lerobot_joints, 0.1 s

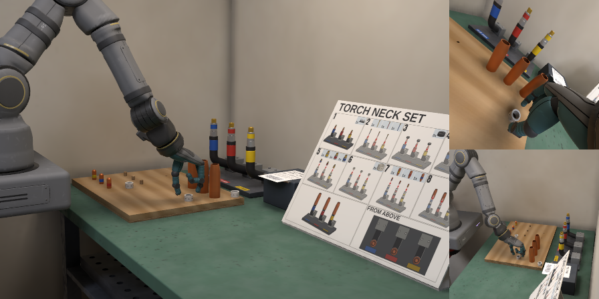R joints -18 33 -30 128 131 24 -123, 472 -42 46, 1 9 -100, 99 -10 0, 24, tips 13 14 105, 13 64 106, 5 37 63. Torso joints 569. Base. Camera -169 -1265 396, 51 84 -18, 86 -52 1
{"j1.pos": -17.8, "j2.pos": 32.6, "j3.pos": -30.0, "j4.pos": 128.1, "j5.pos": 131.1, "j6.pos": 23.7, "j7.pos": -122.5, "grip.pos": 29, "thumb_x.pos": 13.0, "thumb_y.pos": 14.0, "thumb_z.pos": 104.9, "index_x.pos": 13.1, "index_y.pos": 63.8, "index_z.pos": 105.5, "middle_x.pos": 5.2, "middle_y.pos": 36.6, "middle_z.pos": 62.8, "t1.pos": 569.5, "forward.pos": 0.0, "left.pos": 0.0, "turn_left.pos": 0.0}

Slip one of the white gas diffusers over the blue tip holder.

{"j1.pos": -18.1, "j2.pos": 33.0, "j3.pos": -30.2, "j4.pos": 128.1, "j5.pos": 131.6, "j6.pos": 24.0, "j7.pos": -122.8, "grip.pos": 28, "thumb_x.pos": 13.0, "thumb_y.pos": 15.0, "thumb_z.pos": 104.9, "index_x.pos": 13.1, "index_y.pos": 62.8, "index_z.pos": 105.5, "middle_x.pos": 5.2, "middle_y.pos": 36.6, "middle_z.pos": 62.8, "t1.pos": 569.5, "forward.pos": 0.0, "left.pos": 0.0, "turn_left.pos": 0.0}
